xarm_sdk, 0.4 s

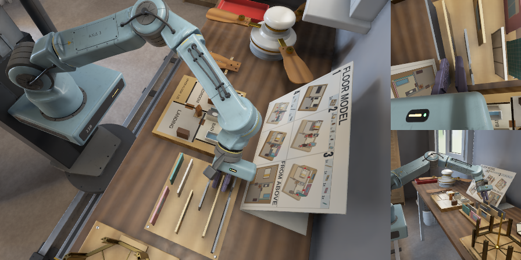R 688 -107 105, 0 -60 -80, -100 1 0, 14. Base. Camera 694 -287 688, -18 47 -87, 93 36 0
arm.set_servo_cartesian([688.4, -107.3, 104.9, -179.8, -37.1, -90.7])
arm.set_gripper_position(161)
base.move(0.0, 0.0, 0.0)

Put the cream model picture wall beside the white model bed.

arm.set_servo_cartesian([691.0, -114.0, 91.2, -179.4, -37.1, -90.8])
base.move(0.0, -0.2, 0.0)
